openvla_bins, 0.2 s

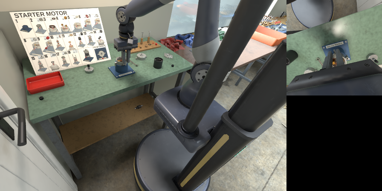R -93 -188 778, -9 72 69, -83 33 -45, 14. Base. Camera 1353, 9 -72 -69

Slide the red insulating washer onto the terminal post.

134 114 108 128 128 128 32 128 128 128
